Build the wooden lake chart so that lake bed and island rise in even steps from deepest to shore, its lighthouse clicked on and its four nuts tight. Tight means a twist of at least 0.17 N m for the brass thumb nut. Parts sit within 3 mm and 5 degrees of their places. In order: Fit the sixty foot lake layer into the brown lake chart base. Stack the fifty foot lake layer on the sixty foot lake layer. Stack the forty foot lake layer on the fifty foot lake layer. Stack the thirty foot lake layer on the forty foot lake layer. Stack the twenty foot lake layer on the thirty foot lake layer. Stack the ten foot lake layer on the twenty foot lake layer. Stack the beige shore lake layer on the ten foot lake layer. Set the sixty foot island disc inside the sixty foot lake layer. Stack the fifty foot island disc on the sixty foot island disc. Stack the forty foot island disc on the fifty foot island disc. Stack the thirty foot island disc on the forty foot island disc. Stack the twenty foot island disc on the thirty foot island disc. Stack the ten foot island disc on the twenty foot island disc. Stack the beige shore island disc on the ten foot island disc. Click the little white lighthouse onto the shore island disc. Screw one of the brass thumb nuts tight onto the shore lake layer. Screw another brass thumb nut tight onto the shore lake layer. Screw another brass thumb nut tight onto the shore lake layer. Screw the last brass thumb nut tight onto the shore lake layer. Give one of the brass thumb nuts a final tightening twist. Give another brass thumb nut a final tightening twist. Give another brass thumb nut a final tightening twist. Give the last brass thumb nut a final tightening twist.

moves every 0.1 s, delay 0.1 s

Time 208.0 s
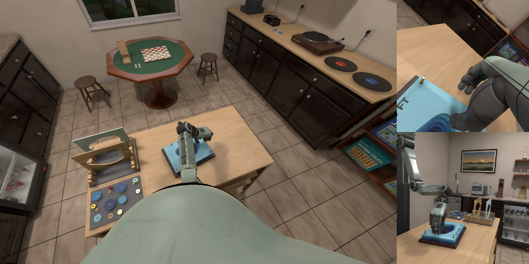C553 R508715391504600502587496549053t519520649i531592650m509592650r487549577e491656286

hold
R500500500r500500501
hold
R499499500t500502500i500498500m499498500
R494498500500499500500t500505500i500494500m499495500
R487495499500497500500t500508500i500491500m500491500
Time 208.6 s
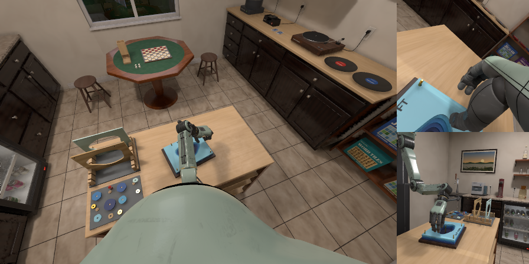C553 R507713391504600502587496550050t520521649i531591650m508591650r487548580e491656286

R475491498501493499500t500510500m500490500
R464487497501490499500t500504500i500494500m500495500
R455483496500489500500t500503500i500495500m500496500
R450482497500488500500t500499500i500499500m500499500
R449482497501487500500t500507499i499496499m500496499r500500499
